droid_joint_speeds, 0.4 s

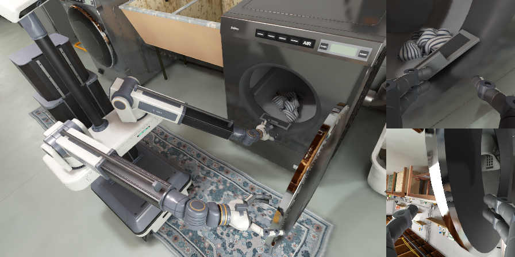R joints -7 90 251 58 -43 -164, 875 79 760, 65 67 -36, -75 65 -14, 95, tips 0 -57 145, 12 55 147, -12 55 147. L joints 31 62 245 -79 -44 159, 589 682 418, 14 88 -45, 77 -39 -51, 56, tips 0 38 145, 12 -32 145, -12 -37 146. Torso joints 336. Camera 970 -223 1504, -53 43 -73, 75 64 -16

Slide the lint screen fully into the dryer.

[-0.02, -0.02, 0.018, 0.04, 0.04, 0.03, 0.25, 0.000, 0.000, 0.000, 0.000, 0.000, 0.000, 0.000, 0.000, 0.000, -0.01, 0.05, -0.031, 0.15, 0.00, -0.12, 0.16, 0.000, 0.060, 0.000, 0.000, -0.088, -0.014, 0.000, -0.058, 0.000, 0.000]
